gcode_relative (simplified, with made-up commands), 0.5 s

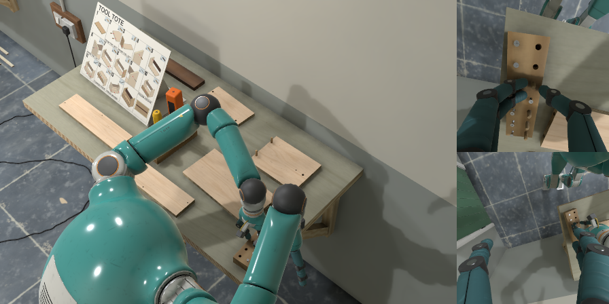R 317 -304 326, 0 0 -100, 0 100 0, 126, tips 0 -75 146, 12 74 147, -12 74 147. L 381 -66 47, 0 0 -100, -41 91 -1, 17, tips 0 18 145, 12 -16 146, -12 -17 146. Base. Camera -165 -908 1605, 32 57 -76, 85 -52 -3

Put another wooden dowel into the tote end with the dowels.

T2 G91 G1 X0.0 Y0.5 Z3.5 A0.2 B-0.4 C-0.5 S0.0
T2 M100 (thumb) 0.0 -8.1 0.0
T2 M100 (index) 0.0 8.3 -0.3
T2 M100 (middle) 0.0 7.1 0.2
